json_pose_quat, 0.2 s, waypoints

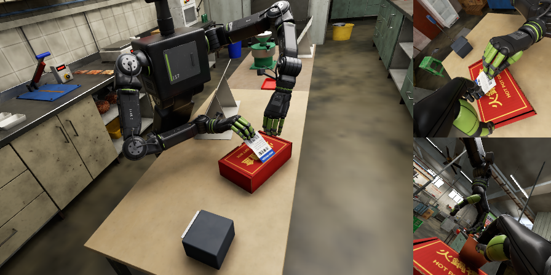R 448 38 925, 82 29 -50, 47 17 87, 0, tips 15 42 124, 20 54 125, 5 52 125, -12 48 120, -28 50 109. L 489 117 945, -12 21 -97, -21 95 23, 57, tips 15 -10 124, 21 -83 125, 4 -83 125, -12 -83 121, -27 -85 110. Base. Camera 990 -510 1455, -70 44 -56, 61 78 -14
{"right": {"position": [0.448, 0.038, 0.925], "rotation": [0.290, 0.499, 0.708, 0.407], "gripper": 0.000, "thumb": [0.015, 0.042, 0.124], "index": [0.020, 0.054, 0.125], "middle": [0.005, 0.052, 0.125], "ring": [-0.012, 0.048, 0.120], "little": [-0.028, 0.050, 0.109]}, "left": {"position": [0.489, 0.117, 0.945], "rotation": [0.047, 0.114, -0.986, -0.110], "gripper": 0.057, "thumb": [0.015, -0.010, 0.124], "index": [0.021, -0.083, 0.125], "middle": [0.004, -0.083, 0.125], "ring": [-0.012, -0.083, 0.121], "little": [-0.027, -0.085, 0.110]}, "base": [0.000, 0.000, 0.000]}

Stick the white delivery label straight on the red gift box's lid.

{"right": {"position": [0.439, 0.037, 0.913], "rotation": [0.296, 0.495, 0.700, 0.420], "thumb": [0.015, 0.055, 0.120], "index": [0.020, 0.045, 0.121], "middle": [0.005, 0.044, 0.121], "ring": [-0.012, 0.048, 0.121]}, "left": {"position": [0.490, 0.101, 0.937], "rotation": [0.047, 0.114, -0.986, -0.109], "thumb": [0.015, -0.011, 0.124]}}
